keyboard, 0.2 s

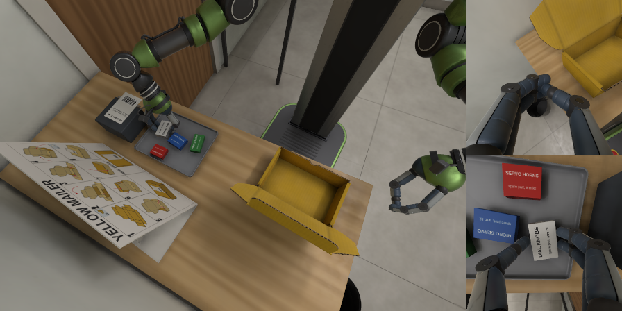R -278 646 402, -15 97 -17, -95 -9 31, 42, tips 0 -31 145, 12 27 147, -12 28 147. L 363 537 98, -61 56 -56, -44 35 83, 0, tips 0 -3 141, 12 1 144, -12 1 144. Base. Camera 670, -4 91 41, 100 5 0

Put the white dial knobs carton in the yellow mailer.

R> x11 thumb 0 2 0 index 0 -4 0 middle 0 -4 0
